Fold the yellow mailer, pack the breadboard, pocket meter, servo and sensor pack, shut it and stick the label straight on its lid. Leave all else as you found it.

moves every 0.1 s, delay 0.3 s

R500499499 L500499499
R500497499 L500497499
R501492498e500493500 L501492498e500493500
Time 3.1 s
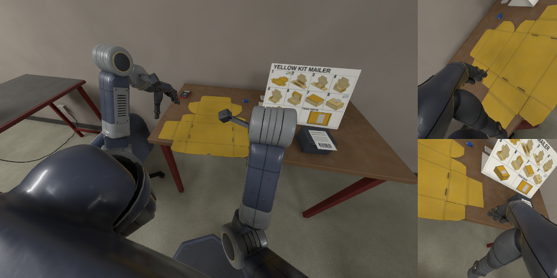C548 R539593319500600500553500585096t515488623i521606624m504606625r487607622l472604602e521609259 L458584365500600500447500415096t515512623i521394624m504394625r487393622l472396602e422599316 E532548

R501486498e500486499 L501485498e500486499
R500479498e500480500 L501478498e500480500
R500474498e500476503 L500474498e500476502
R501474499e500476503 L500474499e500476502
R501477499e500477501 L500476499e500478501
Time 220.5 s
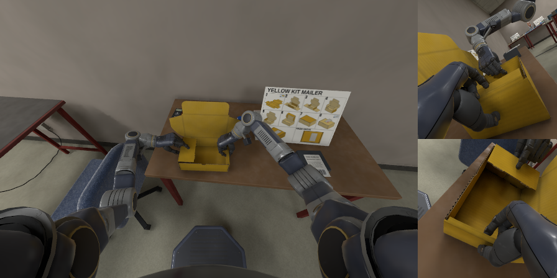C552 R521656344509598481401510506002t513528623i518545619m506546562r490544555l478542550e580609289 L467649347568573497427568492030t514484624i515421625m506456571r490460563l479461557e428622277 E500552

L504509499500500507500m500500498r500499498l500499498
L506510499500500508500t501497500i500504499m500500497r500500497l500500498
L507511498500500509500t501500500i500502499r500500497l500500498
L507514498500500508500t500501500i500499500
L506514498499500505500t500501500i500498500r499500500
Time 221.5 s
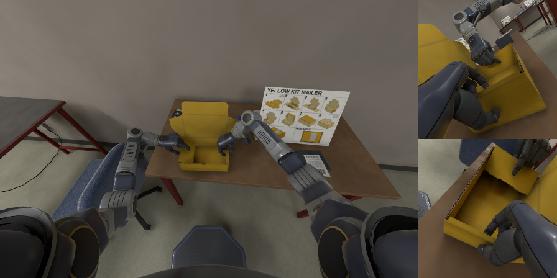C552 R521656345509598481401510506002t513528624i518545619m506546563r490544555l478542550e580609290 L467652348555584500417555493026t516480624i516423625m506455564r490459560l478460555e428623276 E500552

Lt500501500m500501507l500500502
Lt499505500i499499500r500500502l500500502
Lm500501508
Lm500501509r500500502l500500501
Lm499501510l501500501
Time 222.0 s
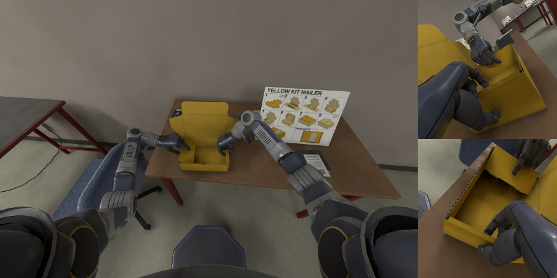C552 R521656345509598481401510506002t513528624i518545619m506546563r490544555l478542550e580609290 L467652348555583500417555493028t515481624i516421625m507455565r490459563l478460558e428623276 E500552

Lm499501510r500501501
Lm499500511
Lt500500501i500502501m500500510
Lm500500511
Li500503500m500499511
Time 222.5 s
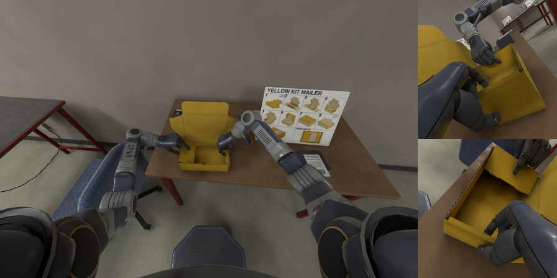C552 R522656345509598481401510506003t513528624i518545619m506546563r490544555l478542550e580609290 L467652348555583500417555493033t515486624i515419625m506456568r490460566l479461559e428623276 E500552

Li501504500m500499512
Lm500499513
Lm500498513
Li500504499m499498514
Li500505499m499497513
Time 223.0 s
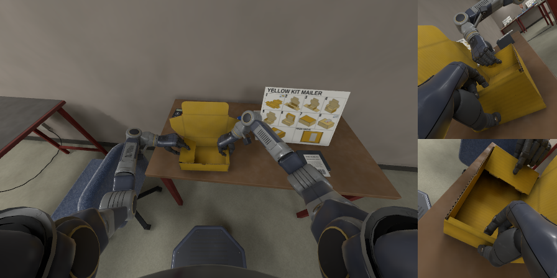C552 R522656345509598481401510506003t513528624i518545619m506546563r490544555l478542550e580609290 L467652348556583501417556493033t515486625i515419626m506457570r490460566l479461559e428623276 E500552

L510515498497502505500
L511516498497502508500
L512516498497501511500i500506500m499496512
Rt505533486i504483488 L512517497497501511500
L512518497497501511500
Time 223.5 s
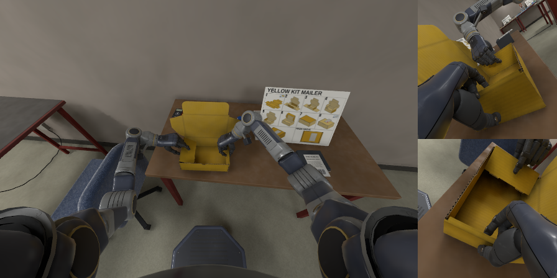C552 R522656345509598481401510506003t513527624i519545619m506546563r490544556l478542550e580609290 L467652348554584501416554493032t515486625i515419625m506458575r490460566l479461559e428623276 E500552

L512518497497502512500i501509500m500495511
L512519497497502510500
Li501511500m500494511
hold
Li501511500m499493511
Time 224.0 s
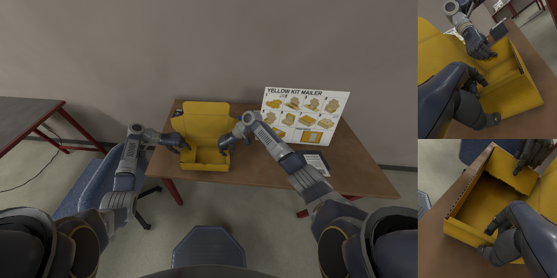C552 R522656345509598481401510506003t514527623i518545618m506545562r490544555l478542550e580609290 L467652349542591501409542493033t515486625i515417625m506459574r490460566l479461559e428623276 E500552

Li501512500
L510514498497502503500
L509505499497502500500i501513499m499493511
L507496500497502496500
R500506499 L504488499498501493500
L500485500499500494500i500502500m500501498
L499491499i500499500m500503493
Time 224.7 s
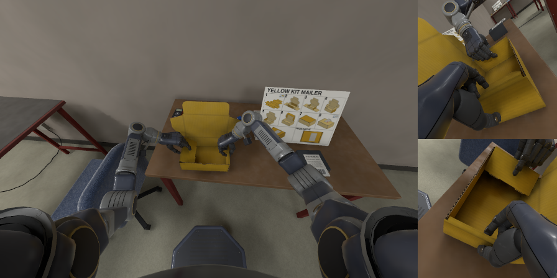C552 R522656345509598481401510506003t514527623i518545618m506546562r490544555l478542550e580609290 L468651348543590500410543494031t515486625i515423625m506456576r490460566l479461559e428623276 E500552

Lt501497499i500497501m500504494
Lt501496499i499496501m500502496
Lt501496499i499495501m500501498
Li499496500m500501498
Lt501497500i500496500m500501498
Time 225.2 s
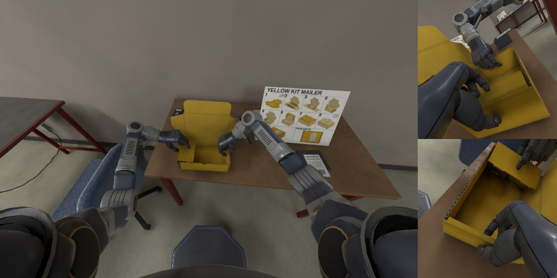C552 R522656344508598481401510506002t514527623i519544618m506545563r490544556l478542550e580610289 L469646347550587497413550493032t514488625i516428625m506454578r490460566l479461559e428622276 E500552

Lt501497500
Rt503533487i503484490
hold
hold
L498500500500500497500t500493500i500506500
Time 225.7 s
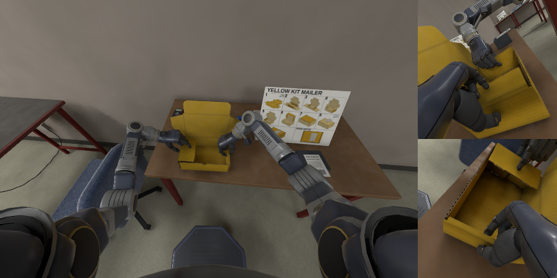C552 R522656344509598481401510506002t514527623i519544618m506545563r490544556l478542550e580610289 L469646347550587497413549493032t515486624i515421626m506456575r490460566l479461559e428622276 E500552

L497500500500500494500t500491500i500508499m500500498r500500499l500500499
L496501499i500508499m500500497r500499498l500500498
L496502499t500491499i500507499
L496503499m500500498r500500498e495498500
L497503499t501493499i501505499l500500499
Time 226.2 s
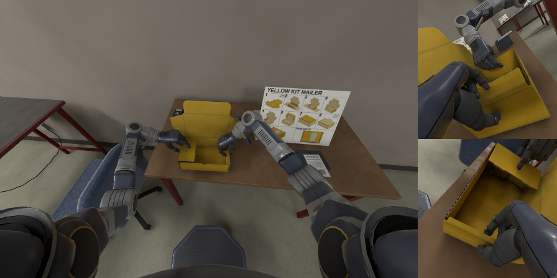C552 R522656344509598481401510506002t514527623i519545618m506545563r490544556l478542550e580610289 L468646347553585497416553493027t515483624i515425625m506456574r490460566l479461559e428622276 E500552

Lt501494499i501505499
Lt501494499i500505499
L500500500
Li500504500
L501503500500500502500
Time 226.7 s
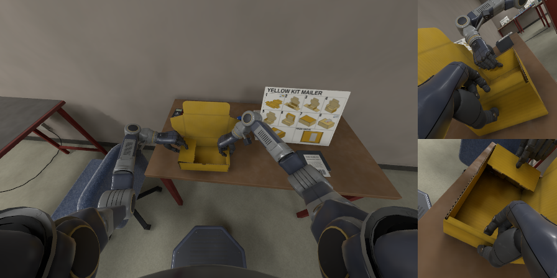C552 R522656344509598481401510506002t514527623i519545618m506545563r490544556l478542550e580609289 L467647347554584497416554493019t515477624i516430624m506456571r490460563l479461557e426622276 E500552

L501507499500500504500t501494500
L502509499500500505500t501494499i500505499
L502508499501500506500i500506499
L502506499i501507499
hold
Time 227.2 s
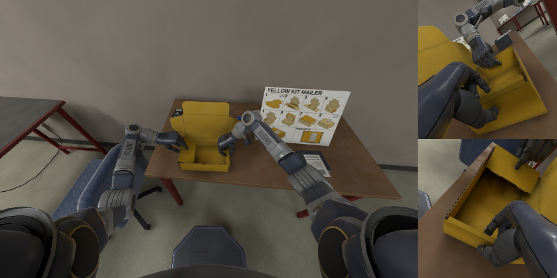C552 R522656344509598481401510506003t514527623i519545618m506545563r490544556l478542550e580609289 L467649347552586497415551493016t515475624i515431625m506456571r490460563l479461557e426622276 E500552

Lt500498500
Li500503499
hold
L502503499499500501500
L502506499499500502500
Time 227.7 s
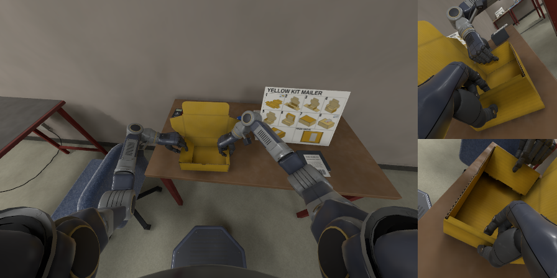C552 R522656344509598481401510506003t514527623i519545618m506545563r490544556l478542550e580609289 L467650347547588498412547494011t516471623i516434625m506456571r490460563l479461557e427622276 E500552

L503508499500500503500
L504509499500500504500t501496500i500504500
L504510499500500506500r500499499l500500499
L505512499500500507500m500500501
L506513499499500507500t500496499m500501501
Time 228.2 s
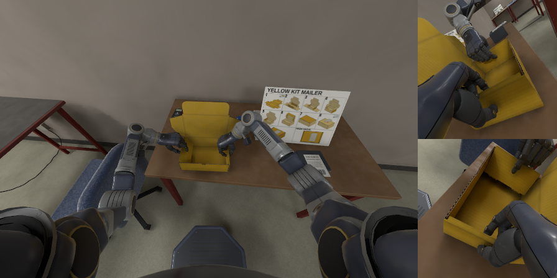C552 R522656344509598481401510506003t514527623i519545618m506545563r490544556l478542550e580609289 L467652348544590498410544494011t515472623i516435624m506456570r490460563l479461557e427622276 E500552

L506514498498500507500
L505515498498501505500m500501502r499500499l500499499
Lm500500502r499500498
L504514498498500501500l500499498
Lm500501502r500499498
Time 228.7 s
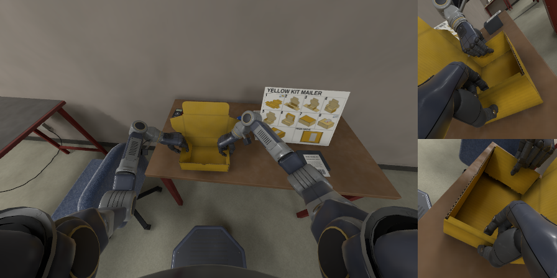C552 R522656345509598481401510506003t514527623i519545618m506546563r490544556l478542550e580609290 L468653348534594500406534494011t516472623i516436625m506456565r490459562l479461556e427623276 E500552

Lr500499498
L504514498t500496500m500501502r500500499
L505515497498501499500t500499500i500501500m500500502r500501501
L506515496498501498500t500501500i500499500m500500502l500500501
L507515495t500501499i500497500
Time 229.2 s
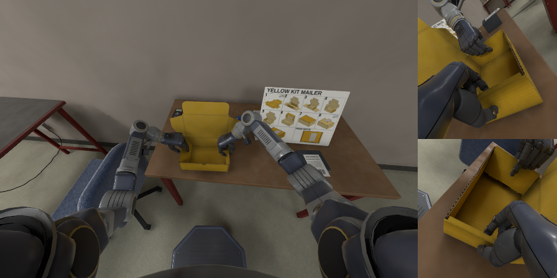C552 R522656345509598481401510506003t514527623i519545618m506546563r490544556l478542550e579609290 L468653348532595500406532494013t515473623i516437625m506455563r490458559l478459554e427623276 E500552

L507516495t501501499i500496500m500500503
Lt501501500i500493500m500500503r500500501
Lt501502500i500492500m500502509r500500502l501501502
Lt500502501i499493501m500503512r500499505l501502503
Lt500502501i499495501m500501513r500500506
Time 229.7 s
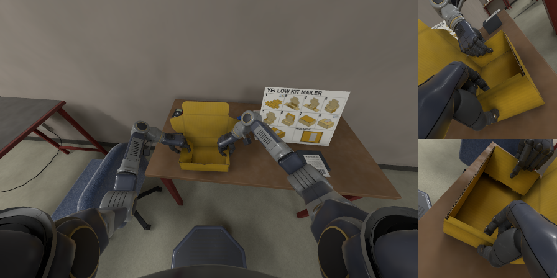C552 R522656345509598481401510506003t514527623i519545618m506546563r490544556l478542550e580609290 L469653348534594500406534494021t515480623i515432625m506454560r490459560l478459555e427623276 E500552

Lm500502517r500499506l501501502
Lt500499500i500501500m499499520r500500505l500500502
Lt500498500i500502500m499498520r500500505
Lm499496519r500501502
L506515496i500501500m499495517r500501500
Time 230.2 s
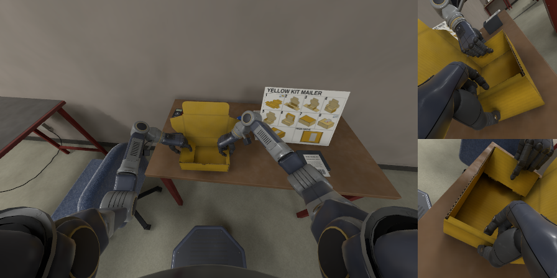C552 R522656345509598481401510506003t514527623i519545618m506546563r490544556l478542550e580609290 L469653348534594501406534494027t515483625i515423626m507458564r490459565l479461558e428623276 E500552

Lm499494518
Lt500498500i501503500m500495516r500500498
L507515496497501503500t500495500i501507500m500497509
L506515496497501506500t500493500i500508500m500498506
L505514496498501508500t500494500i500504500
L504513496498501509500t501490497i501510497m500499506r500500498l501500499
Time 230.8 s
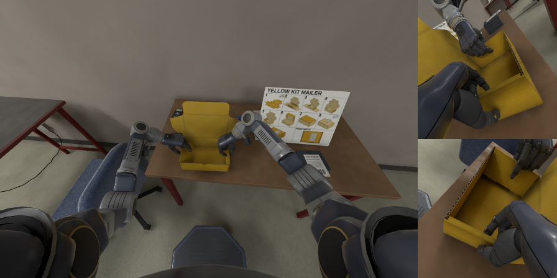C552 R522656345509598481401510506003t514527623i519545618m506546563r490544556l478542550e580609290 L469653348535594501406535494023t515480625i515426626m506459569r490460567l478461559e428623276 E500552

L503512496498501509500t502480494i503518494m500499504r500500497l501499497
L503511496498501509500t502472490i504525490m500499501r500500497
L502510496498501507500t503469488i504522489m500499500r500500497l501500497
L502510496498501504500t503468487i503521489m499500500r500500497l500500498
L501509497t504465485i505524488r500500497l500500498
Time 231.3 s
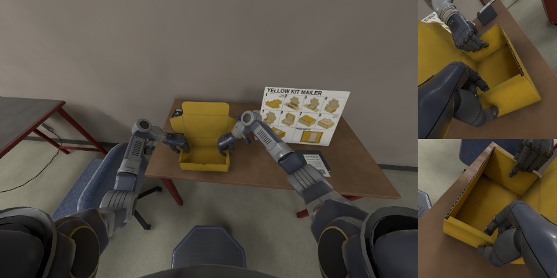C552 R522656345509598481401510506003t514527623i519545618m506546563r490544556l478542550e580609290 L468654348522597501403522494010t516473624i517441623m507456565r490460565l479461558e427623276 E500552

Lm500501501r500500497l500499498
L502509497499500500500l500499498
Lr500499497l500499498
hold
hold
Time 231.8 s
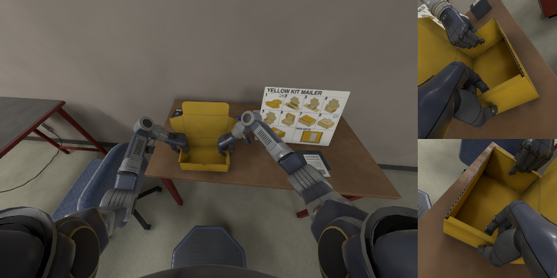C552 R522656344509598481401510506003t514527623i519545619m506546563r490544556l478542550e580609289 L468654348516599500401516494006t515471623i517446622m506454562r490460560l479460554e427622276 E500552

Lm500501501r500499499l500499499
L501507497
L500504497
L499501497i504521489r499499499
L499499497
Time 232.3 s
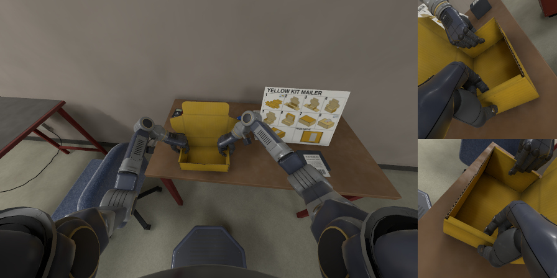C552 R522656344509598481401510506003t514527623i519545618m506546563r490544556l478542550e580609289 L468654348515599500401515494006t515471623i517447621m506454562r490458557l478459551e427622276 E500552

L499498497
hold
Lt504463484i504523488
hold
hold
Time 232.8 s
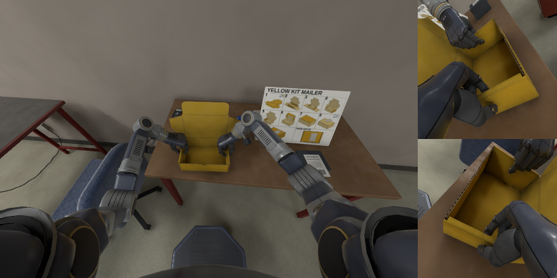C552 R521656344509598481401510506003t514527623i519545618m506546563r490544556l478542550e580609289 L467654347515599500401515494004t516470623i518448621m506454562r490458556l478458551e427622275 E500552

Lt504463483
hold
hold
L501504499
L501508499
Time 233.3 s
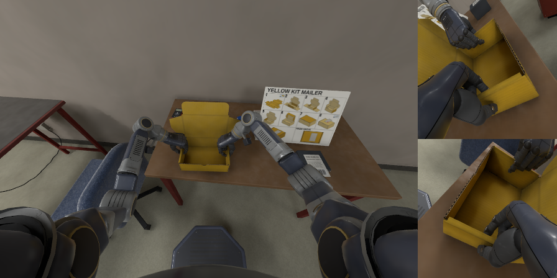C552 R521656344509598481401510505003t514527623i519545618m506546563r490544556l478542550e580609289 L467654347515599499401515494002t515469624i518451621m506454562r490458556l478458551e427622275 E500552

L502510498
L502513498
L502514498
hold
hold
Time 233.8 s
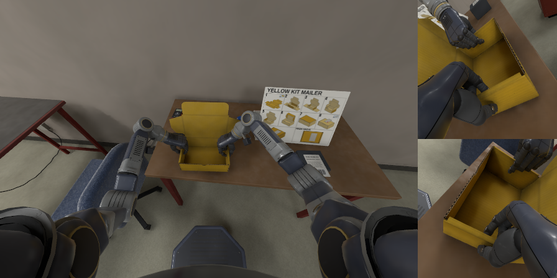C552 R521656344509598481401510505003t514527623i519545618m506546563r490544556l478542550e580609290 L467654347515599500401515494002t515470624i518451621m506453562r490458556l478458551e427623276 E500552

R500509499 L502516498
R500511499 L503518498
Rt505535486i502486492
R501511499
hold
hold
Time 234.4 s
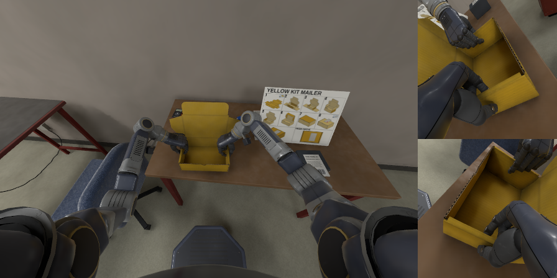C552 R521656345509598482401510505003t514527623i519544618m506546562r490544556l478542550e579609291 L467655348515599501401515494002t516470624i518451621m506454561r490458556l478458551e427623277 E500552

R500510499t502519495i501493496 L502514499t502480494i502511495m500501501
R500508499t499500500i500499500 L501511499t500501500i500501500m500500501
Rt500499500i500501500 L501510499t500502500i499499500
Rt500498500i500503501 Lt500502500i499497500m500500501
Rt501498499i500504500r500500501 Lt500502499i499496500
Rt501496499i499513503m500500502r500498502l500499501 Lt500505500i498489502m500500502r500501502l500501501
Rt501493500i498521505m500497504r500498507l500499503 Lt500510500i498481503m500501507r500501504l500500503
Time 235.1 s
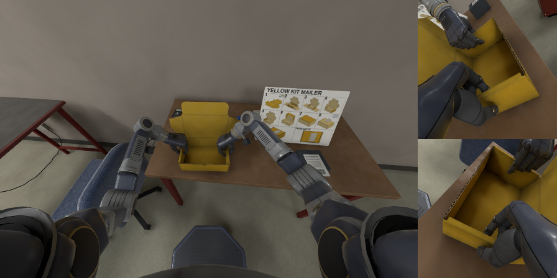C552 R521657345509598481401510505006t514524624i519545619m506545563r490544555l478542550e579610290 L467654347515599500401515495006t515473624i518451622m506453560r490458556l478458551e427623276 E500552

Rt501495501i498521505m500500505r499497511l501498506 Lt500508500i498482503m500502513l500501504
Rt501499501i498515503m500499507r499499510l501499504 Lt500503500i499488502m499502516r500501506
Rt500501501m500500506r499499507 Li499494501m499501514l501502504
Ri499504500m500500505r500500506l500500502 Lm499499518r500501505
R501501500t500501500i499502500m500500503r500499502l500500503 Li500498500m500498518r500500502l501501503
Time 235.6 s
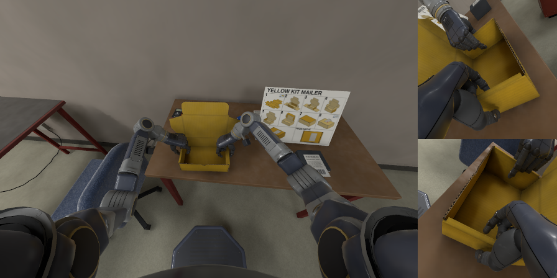C552 R521657344509598482401510505023t515517624i517566624m506544566r490542560l478540554e579610289 L468654347516599500401516495024t515482624i516432625m507455561r490459560l478459554e427623276 E500552

Rr501499500l500500503 Lm500497518r500500501
R501501500 L503513499m499495517
R503496500r501499499 L502508499m499494516l500500501
R504490499 L501503499m499493516
R505486499r500500499l501499501 L500499499
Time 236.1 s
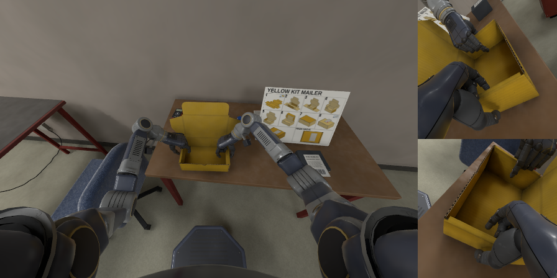C552 R521658344508598481401509506026t515518624i515575625m506543574r490541567l478540558e579610289 L467653348517599501402517494025t515482624i515425626m507459570r490460566l479461559e427623276 E500552

R505485497 L499496498m499495511
R503490497 L499497498m499495507
R501496498 Lm500497504
Lm500499501
Lm500501499
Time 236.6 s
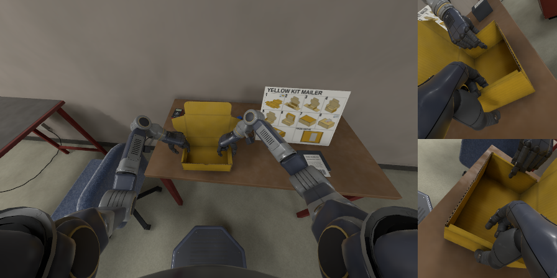C552 R523653343508598481401509506026t515518624i515575625m506543574r491540566l479539560e581610287 L466651346516599500401516494028t515482624i515425626m506454584r490460566l478461560e427622275 E500552

Rt500502500 Lm500502497
Lm500502496
Lm500502495
Lm500502494
L500499499
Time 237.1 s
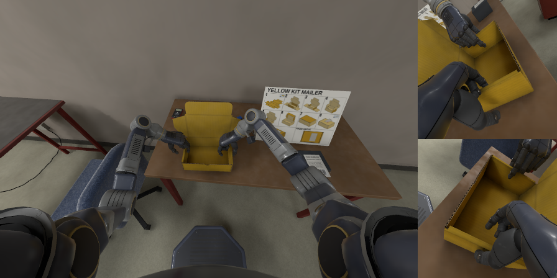C552 R523652343508598480401509506026t515517624i515575625m506543574r491540566l479539560e581609287 L466651346516599499401516494028t515482624i515425626m506453585r490460566l478461560e426622275 E500552

Rt500499500 Lm500501497
R502502500t500499500 L501491498m500501498
R504507502t500499500 L501475496m500501498
R504511502t500501500e501499501 L500466495m500500498
R502513500 L498467494m500500498
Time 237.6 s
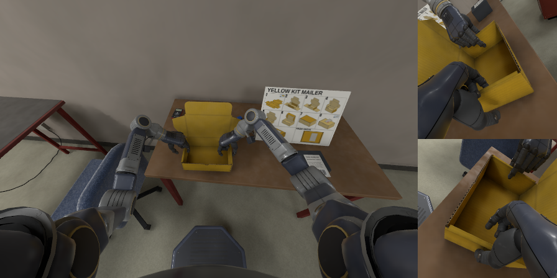C552 R523652343508598480401509506025t515518624i515575625m506543574r491540566l479539560e581609287 L466651346516599499401516494027t515482624i515425626m506456578r490460566l478461560e427622275 E500552

R501511499 L498477495e493494506
R500507499 L499490497
R500501499r499500500
R500496499 L500500499
R501492499
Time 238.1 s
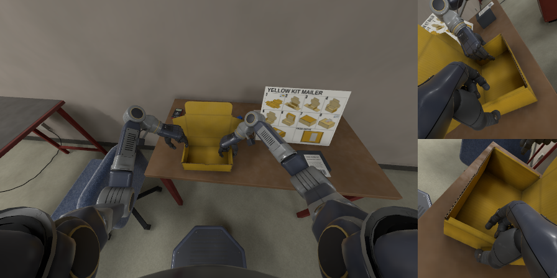C552 R525657343508598480401509506025t515519624i515575625m506543574r491540566l479539560e581610287 L466636344516599499401516494027t515482624i515425626m506456575r490460566l478461560e424620277 E500552

R501489499
R502484497502503501500
R503477495504509502500
R506473492506513503500t500498500i500502500
R509473490506514504500
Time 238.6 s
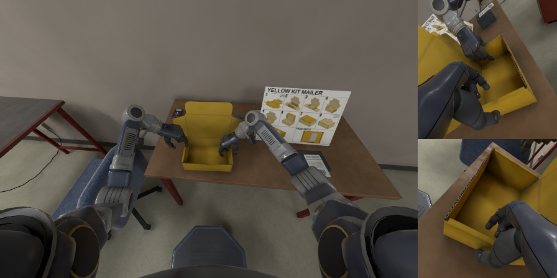C552 R525655343508598481401509506025t515519624i515575625m506543574r490540566l479539560e582609287 L466636344516599499401516494027t515482624i515425626m506456575r490460566l478461560e424620277 E500552

R512474488506514504500t500496500i500504500
R515476487506514503500e510510473
R517478486506514503500
R517478485506513503500
R513483487504510502500
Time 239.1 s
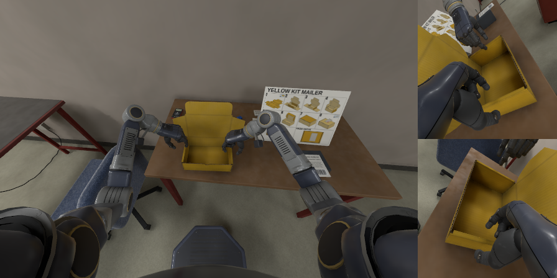C552 R528641340499600490404501528028t515517624i515577625m506543574r490540566l479539560e587615276 L466636344516599499401516494027t515482624i515425626m506456575r490460566l478461560e424620278 E500552

R506492494502505501500
hold
R499500500
hold
R506497499500504500500 L489493498501497499500t500504500i500495500
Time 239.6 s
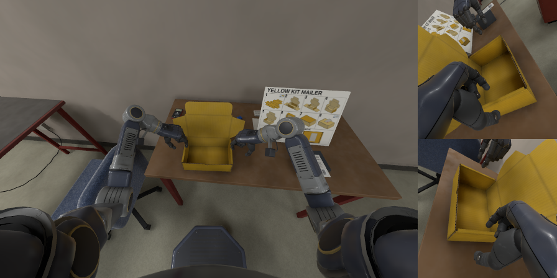C552 R535632335493600500412494547031t515515624i515579625m506543574r490540566l479539560e589620263 L466636344516599499401516494027t515482624i515425626m506456575r490460566l478461560e424620278 E500552

R518494500502511501500 L469483497502491496500
R526492500503516502500 L455476496503486494500t500507500i500493500
R528491500503518502500 L451474496503485494500t500506500i500495500
R528491501503518501500 L451474496502485494500t500507500i500494500
R528491502503518501500 L452474497502485494500t500507500i500494500
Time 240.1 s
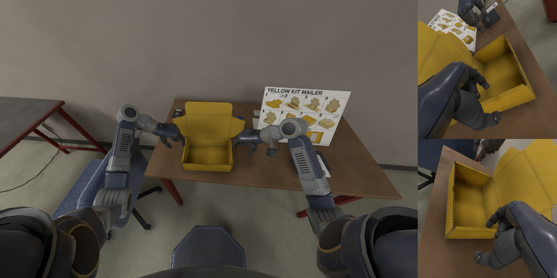C552 R539631335493600502416493553031t515515624i515579625m506543574r490540566l479539560e588621261 L459633344518598501402518488031t515485624i515421626m506456575r490460566l478461560e422620275 E500552

R528491502503518501500e499504488 L452475497503485495500t500506500i500494500
R529491501503518501500 L452474497503486495500t500507500i500493500
R528491501502518501500 L452474496503485494500t500506500i500494500
R528491501502518501500 L452474496503485494500t500507500i500493500e479490493
R528491501503518501500 L453475496503486494500t500507500i500493500e476488491
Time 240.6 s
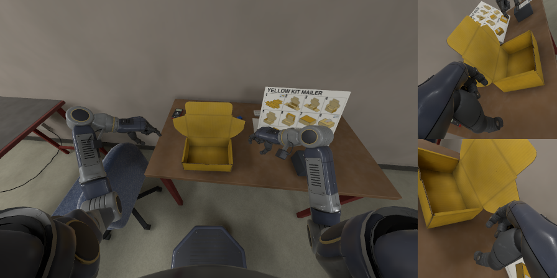C552 R554626337491599511439486578031t515515624i515579625m506543574r490540566l479539560e586625252 L433619343527595513412530463046t515495624i515411626m506456575r490460566l478461560e416620271 E500552

R528491501503518501500 L454476497503486494500t500507500i500493499e479488494
R521494501503514501500 L465482497502489496500
R511497500 L484491498
R503499500500502500500
hold
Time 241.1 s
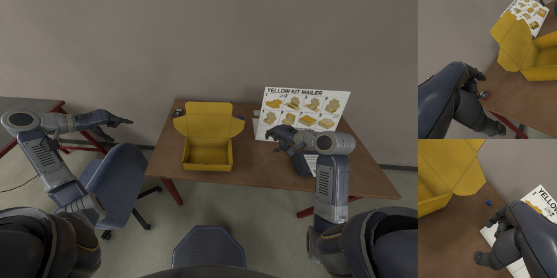C552 R570622338494598518469481593031t515515624i515579625m506543574r490540566l479539560e584627247 L408605343533591527430542443064t515507624i515399625m506456575r490460566l478461560e406615268 E500552

R500500499
hold
hold
L501499498
hold
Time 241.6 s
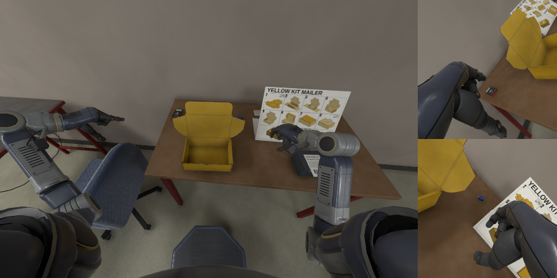C552 R572621338495598519475480595031t515515624i515579625m506543574r490540566l479539560e583627247 L403603342532590529433543440065t515508624i515400626m506456575r490460566l478461560e404614267 E500552

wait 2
Le496499496
L500499499e489497489
R501499498 Le485494483
L500499499e483493481
Le483491482
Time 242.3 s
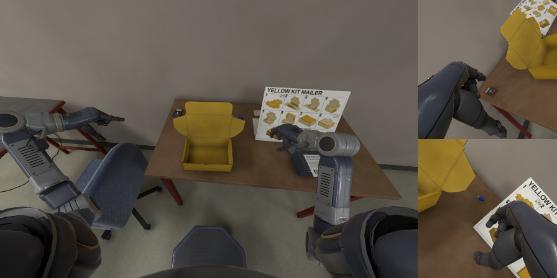C552 R572621338495598519475480595031t515515624i515579625m506543574r490540566l479539560e583627247 L404603342532590529433543440065t515508624i515400626m506456575r490460566l478461560e403614267 E500552

Le483490482
Le483488482
L501499499e483486482
Le484484482
R500500499 Le484483483
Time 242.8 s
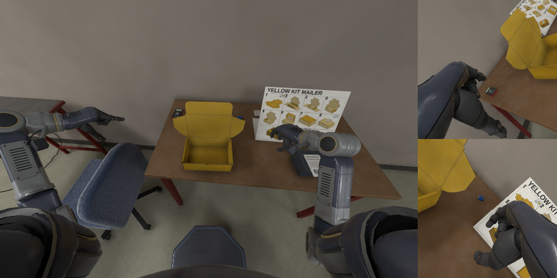C552 R572621338495598519475480595031t515515624i515579625m506543574r490540566l479539560e583627247 L404603342532590529433543440065t515508624i515400626m506456575r490460566l478461560e394610257 E500552

Le485483485
hold
hold
hold
R501499499
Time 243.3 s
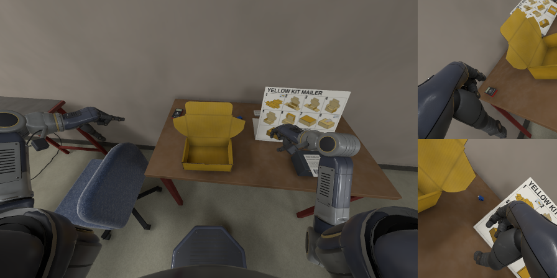C552 R572621338495598519475480595031t515515624i515579625m506543574r490540566l479539560e583627247 L404603342532590529433543440065t515508624i515400626m506456575r490460566l478461560e385601248 E500552

R501496499e501495500 L501495499e499494498
R501489499e501489500 L500489499e499488498
R501483499e500483500 L500483498e500483499
R500478499e501479501 L501477498e500480500
R500473499e504476503 L501472499e499477501
